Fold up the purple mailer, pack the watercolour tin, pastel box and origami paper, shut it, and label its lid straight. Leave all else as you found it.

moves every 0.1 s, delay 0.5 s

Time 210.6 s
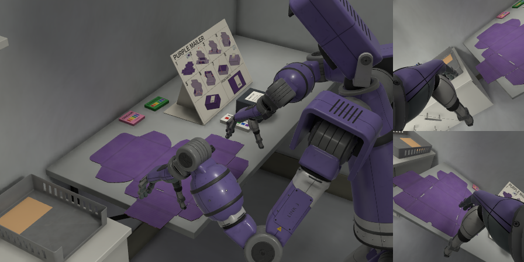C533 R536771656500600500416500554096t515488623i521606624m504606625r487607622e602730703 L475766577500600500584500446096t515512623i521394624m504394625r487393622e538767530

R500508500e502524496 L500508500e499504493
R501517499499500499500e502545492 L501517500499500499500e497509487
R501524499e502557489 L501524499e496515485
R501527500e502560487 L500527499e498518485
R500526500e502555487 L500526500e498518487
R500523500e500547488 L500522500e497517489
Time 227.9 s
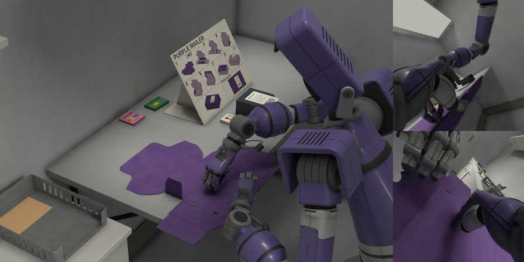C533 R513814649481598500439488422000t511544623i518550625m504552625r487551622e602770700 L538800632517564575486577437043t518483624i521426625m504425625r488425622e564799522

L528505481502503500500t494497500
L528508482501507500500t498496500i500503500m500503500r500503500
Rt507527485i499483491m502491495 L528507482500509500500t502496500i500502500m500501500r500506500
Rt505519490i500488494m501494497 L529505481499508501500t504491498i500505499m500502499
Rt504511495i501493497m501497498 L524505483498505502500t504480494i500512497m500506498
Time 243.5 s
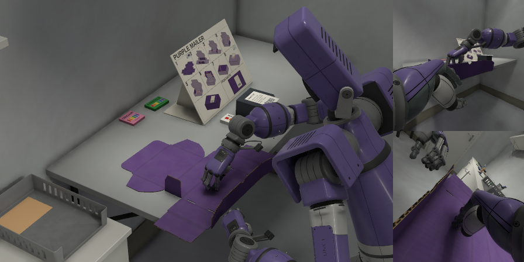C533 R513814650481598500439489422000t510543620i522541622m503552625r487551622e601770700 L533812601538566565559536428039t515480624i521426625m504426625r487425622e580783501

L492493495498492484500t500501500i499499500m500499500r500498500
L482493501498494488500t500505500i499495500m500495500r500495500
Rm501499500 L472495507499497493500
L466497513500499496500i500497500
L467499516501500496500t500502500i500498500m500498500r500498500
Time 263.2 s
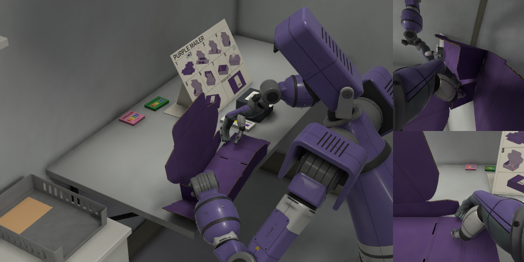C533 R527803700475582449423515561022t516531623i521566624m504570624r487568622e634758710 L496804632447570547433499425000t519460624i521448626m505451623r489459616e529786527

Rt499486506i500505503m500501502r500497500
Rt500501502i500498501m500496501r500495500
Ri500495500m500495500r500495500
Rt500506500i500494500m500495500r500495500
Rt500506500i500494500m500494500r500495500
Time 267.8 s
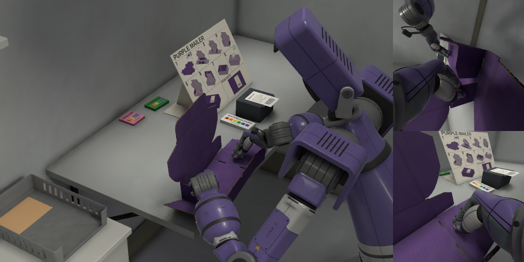C533 R532808688442581496490498599000t514541624i522551626m504552625r488551621e630780697 L496803632447570548433499426000t519460624i521448626m505450623r489457616e529786527

R493485516499481498500t501496500i500508500m500504500r500504500
R494486517500481498500t501496500i500506500m500505500r500505500
R495487517500481498500t500497500i499506500m500504500r500504500
R495489518499480497500t500495501i499505500m500505500r500505500
R494490517499480497500t500496500
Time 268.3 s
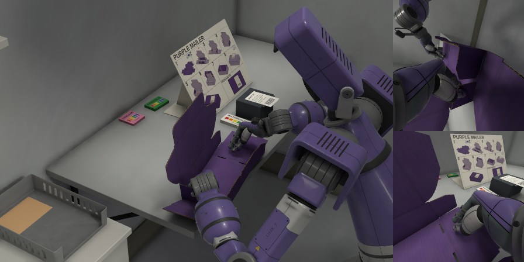C533 R529799693447583483467499594006t514535624i522556626m504556625r488557622e632770704 L496804632447570547433499425000t519460624i521448626m505451623r489460615e529786527

R492493516499481498500t501496500i500504499m500505500r500505500
R489496515499481498500i500503499
R487499512500481498500t500496500i500504500m500504500r500504500
R484502509500481498500i500504500m500504500r500504500
R483507506499482498500t500494500i500505500m500505500r500505500
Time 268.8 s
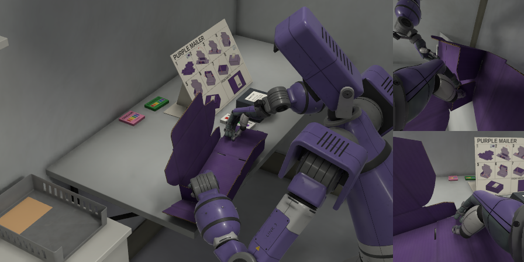C533 R528793700459585467439501579019t514530624i521564626m504563625r488564622e637758710 L496804632447571547434499425000t519460624i521448626m505452622r490461614e529786527

R481512503499482498500t500493500i500509500m500507500r500507500
R485512502500487498500i500507500
R493506500501494499500i500505500r500504500
R498502500
R499501501500500500500i500501500
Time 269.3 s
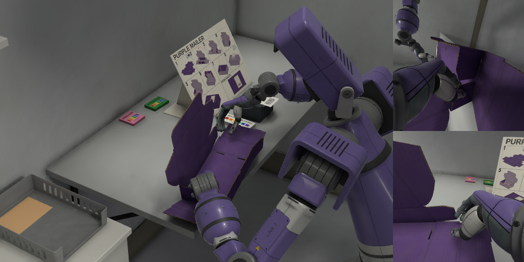C533 R521793705477586454415505552032t515523624i521570625m504571625r488571622e630756711 L496804632447571546434499425000t519460624i521447626m505452622r490462614e529786527

Ri500499500
hold
hold
Rr499500500
hold
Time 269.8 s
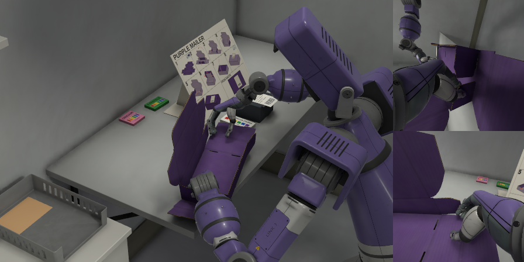C533 R519795705482586452410506544042t515519624i521576625m504575625r488576622e624758711 L496804632447571546434499425000t519460624i521448626m505452622r490462614e529786527

R498502501
hold
R498502501r500499500
hold
hold
L499512500496502496500
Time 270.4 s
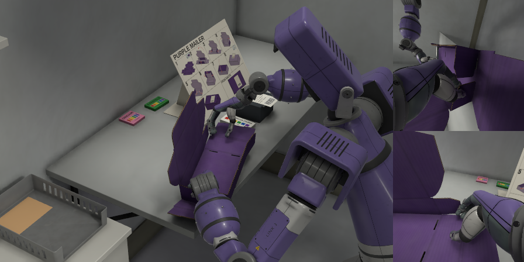C533 R519796705482586452410506544041t515519624i521575625m504575625r487576622e624758711 L496804632447571547434499425000t519460624i521448626m505452622r490462614e529786527

L499512500494503497500
R499500502r501500500 L500511500494504498500
R500497503 L501511500494505498500
R501493505 L501511500494505498500
R501490506 L501510500493505498500
R501490507 L501510500493505499500
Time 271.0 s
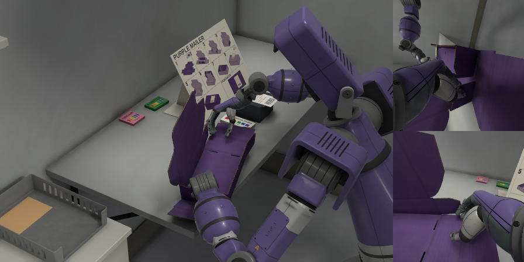C533 R518796705482586452410506544041t515519624i521575625m504575625r487575622e623758711 L496804632447572546432496427000t519460624i521447626m505452622r490462614e528785528

R501491506e502492503 L501509500494505499500
R501495503 L501509499494505499500
R500498501 L501509499493505499500
L502509499493505499500
L502509500493506499500
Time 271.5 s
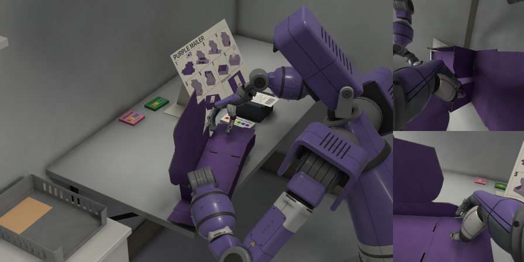C533 R519792708482586452410506544041t515519624i521575625m504575625r488575622e624756711 L496804632449573544426489433000t519460624i521447626m505452622r490464613e524784530

L501509500493506499500
L501509499494505499500
L501509498495503498500
L501509498
hold
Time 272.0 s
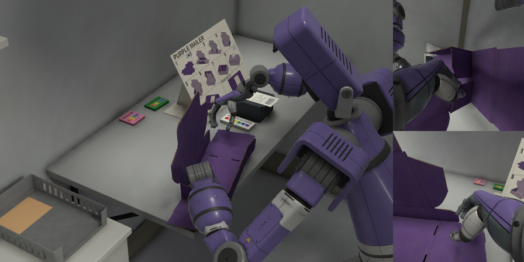C533 R520790709482586452410506544041t515519624i521575625m504575625r488575622e624754712 L497804632450575543422482440000t519460624i521447626m505452622r490464613e521782532

hold
hold
hold
hold
R500500500
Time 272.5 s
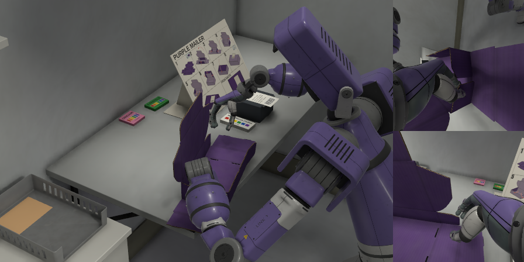C533 R520791709482586452410506544041t515519624i521575625m504575625r488575622e624755712 L497804632450576542420479444000t519460624i521447626m505452622r490464613e519781534

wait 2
R499500500
hold
R491506501500497501500
R477517504500491504500
R471523502500489504500t500501500m500499500r499498500
R478521499500493503500t501507500i500497500m500498500
R488516496500497502500t500502500i500498500r500498500
R495513495t500503500i500496500m500496500r500497500
R496513493t500508498i500495499m500496499r500495500
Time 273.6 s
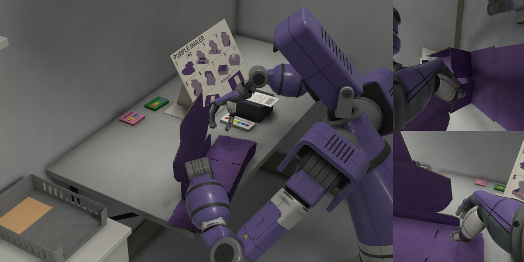C533 R514795709483585450407503537041t515519624i521575625m504575625r488575622e620757711 L497804632450576542420479444000t519460624i521447626m505452622r490464613e519781534

R497512493t500501500i500499500m500498500r500498500
R498510494t500500501i500500501r500497500
Rt501511498i500493499m500496499
Rt500500501i500499500m500498500
Rt500504500i500497500m500498500
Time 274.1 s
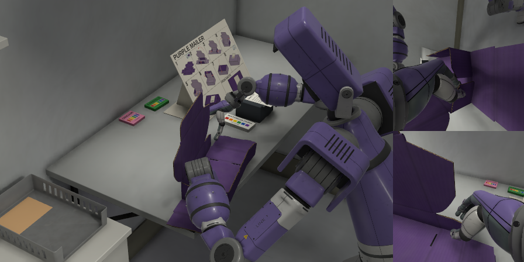C533 R509802707484585450405501532028t515527623i521570625m504570625r487570622e613762708 L497804632450576542420478444000t519460624i521447626m505452622r490464613e519781534

Rt501510497i500494499m500496499r500495500
Rt500503500i500496500m500496500
Rt499501501i500497501m500496501r500495500
Ri500498501m500497501r500495500
Rt499502500i500496500m500495500r500495500
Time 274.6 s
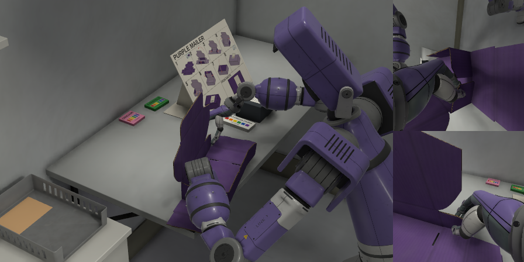C533 R509804706484585450405501532024t515529624i521568625m504568625r487568622e613763707 L497804632450576542420478444000t519460624i521447626m505452622r490464613e519781534

Rt500504500i500494500m500495500r500495500
Rt500504500i500495500m500495500r500495500
Rt500503500i500495500m500495500r500495500
Rt500504500i500494500m500495500r500495500
R499501500t500504500i500494500m500495500r500495500
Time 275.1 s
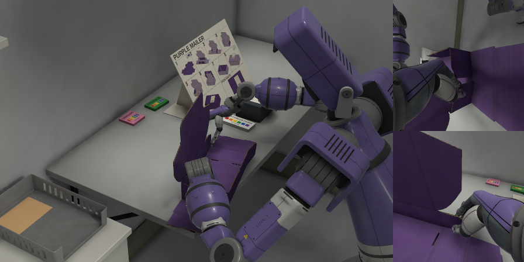C533 R509804706484585450405501532011t515534624i521560625m504561625r487559622e613763707 L497804632450576542420478444000t519460624i521447626m505452622r490464613e519781534

Rt500502499i500496499m500499499r500496500
Rt502516494i499491496m500496498r501497499
Rt504529486i498485492m501493496r501495498
Rt505535481i498482490m501491495r501494497
hold
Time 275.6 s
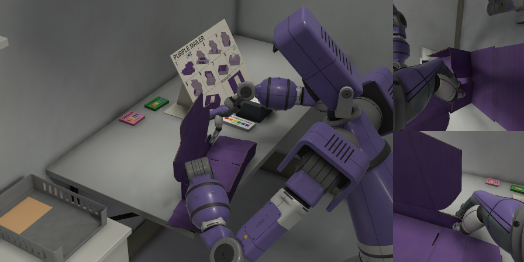C533 R509804706484585450405501532001t515538625i521553626m504553626r487552622e613763707 L497804632450576542420478444000t519460624i521447626m505452622r490464613e519781534

Ri500481491
hold
hold
R505502498500508500500
R511503495500515501500 L501509498
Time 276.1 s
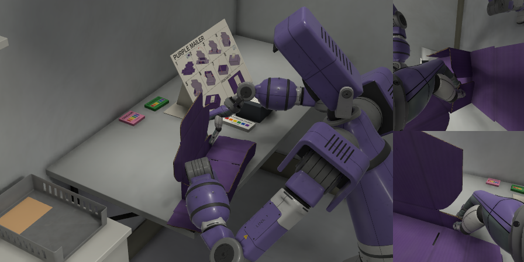C533 R509804706484585450405501532000t515540624i521552625m505552624r487551622e613763707 L497804632450576542420478444000t519460624i521447626m505452622r490464613e519781534

R515503493500518501500 L502509498
R515503493499518501500
R514504492499519501500 L503509498
R514504492499519501500
R513503491499519501500 L503509497
R512503490499519501500e513510494
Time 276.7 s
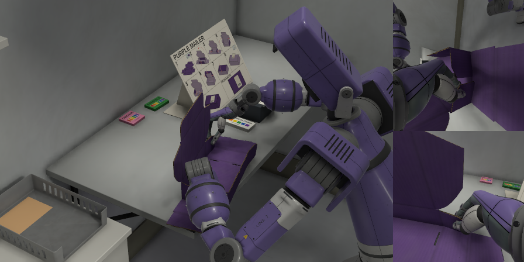C533 R513805704473585455414499551000t516540624i523552625m505552624r487551622e621763708 L497804632450576542420478444000t519460624i521447626m505452622r490464613e519781534

R512503490499518501500 L503509497
R512504489499519501500
R512504489499519501500 L503509497
R511504489499519501500
R510503489499519500500 L503509497
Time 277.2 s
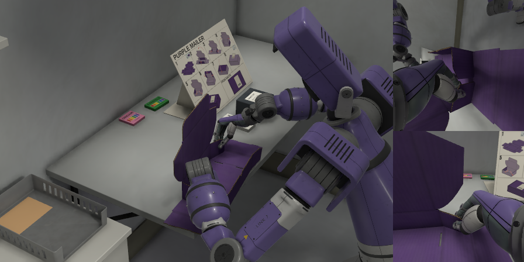C533 R520806700457583466436498577000t516540624i523552625m505552624r487551622e631767706 L497804632450576542420478445000t519460624i521447626m505452622r490463613e519781533

R510504488499519500500
R509504487500519500500e490520486 L503509497
R508504487500519500500e486520485
R508504487499519499500t502533483i497480490m500492496e484521482 L503509498
R508504487499519499500e482521479 L503509498
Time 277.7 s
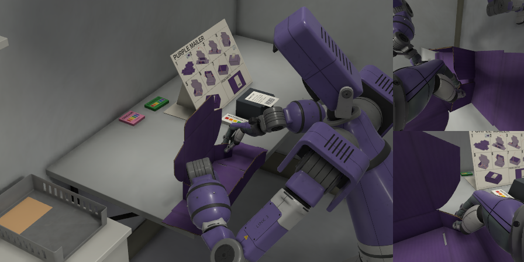C533 R525807695446582480462498592000t516540624i523552625m505552624r487551622e634775701 L498804632450576542420478445000t520460624i521447626m505452622r490463613e520781533

R507504487499519499500e481520479
R506505488499517499500e482517481 L502509498
R504505495500505499500
R502504502500492498500
R501504508500484498500
